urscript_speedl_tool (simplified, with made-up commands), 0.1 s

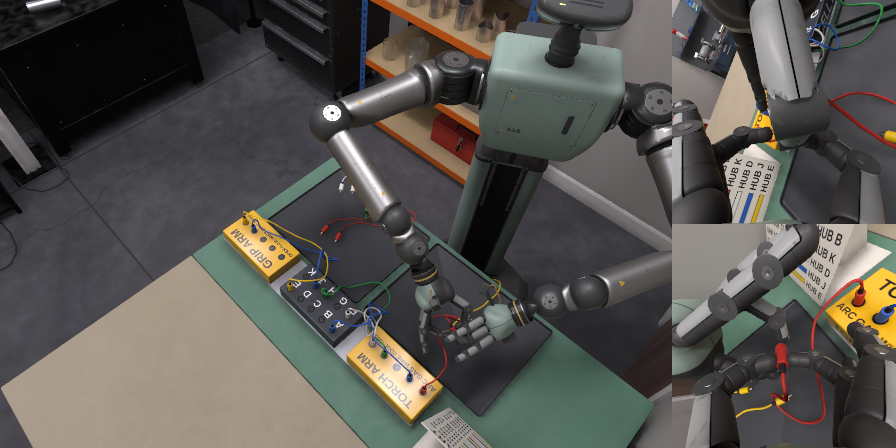R 266 1135 503, 44 65 -62, -89 37 -26, 8, tips 0 -16 129, 23 77 145, 0 10 131, -23 78 145. L 267 1142 496, -86 50 -14, 31 71 63, 23, tips 0 21 129, 23 -97 134, 0 -20 130, -23 -101 130. Base. Camera 1271, -1 81 59, 100 1 0

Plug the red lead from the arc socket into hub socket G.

right: speedl(in_tool([0.000, 0.000, 0.000, 0.00, 0.00, 0.00]), a=5)
right: rq_move(255)
right: set_thumb([0.000, 0.000, 0.000])
right: set_index([0.000, 0.000, 0.000])
right: set_middle([0.000, 0.000, 0.000])
right: set_ring([0.000, 0.000, 0.000])
left: speedl(in_tool([-0.010, 0.004, -0.034, 0.00, 0.00, 0.00]), a=5)
left: rq_move(208)
left: set_thumb([0.000, 0.000, 0.000])
left: set_index([0.000, -0.010, -0.008])
left: set_middle([0.000, 0.000, 0.000])
left: set_ring([0.000, 0.000, 0.000])
set_base([0.000, 0.000, 0.00])
